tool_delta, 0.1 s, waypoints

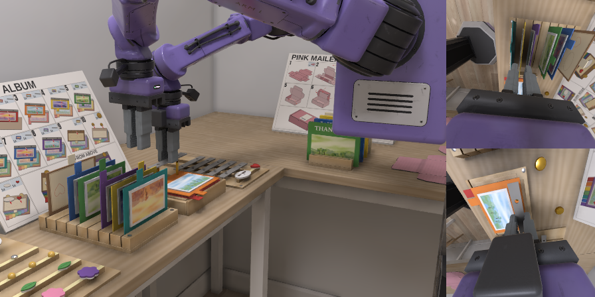R -124 334 1157, 0 100 0, -89 0 46, 17. L -158 248 958, 0 100 0, -85 0 53, 15. Base. Camera 400, 0 26 97, 100 -1 0

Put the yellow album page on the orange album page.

R500501499500500500483 L500502500500500492500 B500500501
